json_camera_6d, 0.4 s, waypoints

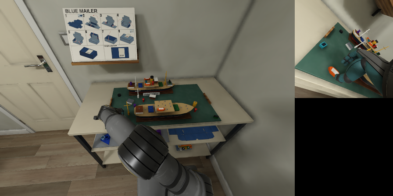R -175 132 707, 0 73 69, 19 -68 71, 37, tips 12 14 104, 17 64 105, 4 64 105. Base. Head -5 44. Camera 645, 0 -73 -69
{"arm": {"position": [-0.175, 0.132, 0.707], "rotation": [-0.982, -0.126, 0.137, 0.186, -0.676, 0.713], "gripper": 0.037, "thumb": [0.012, 0.014, 0.104], "index": [0.017, 0.064, 0.105], "middle": [0.004, 0.064, 0.105]}, "base": [0.000, 0.000, 0.000], "head": [-0.082, 0.760]}

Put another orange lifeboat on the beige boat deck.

{"arm": {"position": [-0.174, 0.145, 0.719], "rotation": [-0.982, -0.131, 0.133, 0.187, -0.676, 0.713], "gripper": 0.037, "thumb": [0.012, 0.014, 0.104], "index": [0.018, 0.064, 0.105], "middle": [0.004, 0.064, 0.105]}, "base": [0.000, 0.000, 0.000], "head": [-0.083, 0.760]}
